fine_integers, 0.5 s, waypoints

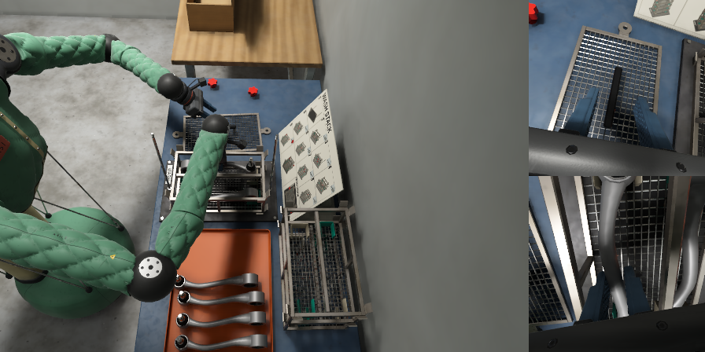R 741 59 95, 0 -1 -100, 11 -99 1, 19. L 722 279 119, 67 1 -75, 2 -100 1, 45. Base. Camera 784 -694 1221, 9 53 -85, 100 -8 5
74136,5872,9494,31290,1690,65,1896,72187,27884,11916,-29318,-363,-11192,4457,0,0,0

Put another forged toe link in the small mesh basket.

74095,5878,5625,31289,1678,100,0,72181,27894,11933,-29323,-366,-11197,4457,-2,2,3
